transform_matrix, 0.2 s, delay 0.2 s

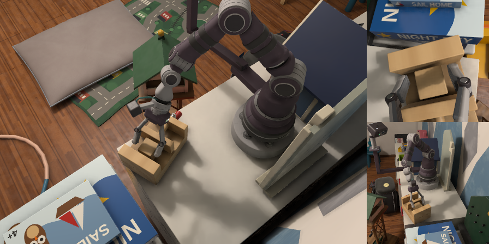R 306 -115 865, 56 23 -79, 38 -93 0, 54. Camera 415 181 1520, -29 -39 -87, -81 59 1
matrix: 0.735 0.376 0.565 0.306 0.299 -0.927 0.227 -0.115 0.609 0.002 -0.793 0.865; gripper: 0.054

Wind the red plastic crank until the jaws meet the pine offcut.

matrix: 0.861 0.377 0.341 0.228 0.351 -0.926 0.138 -0.147 0.368 0.001 -0.930 0.894; gripper: 0.024
